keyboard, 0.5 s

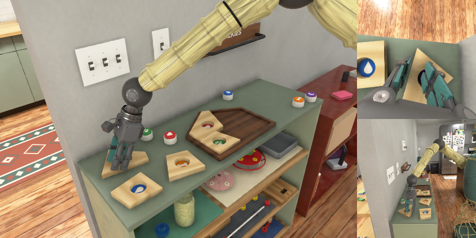R -219 542 656, -36 91 -18, -45 0 90, 36. Base. Camera 582, -3 52 85, 100 5 0

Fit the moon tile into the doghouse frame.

> f2 s1 x23
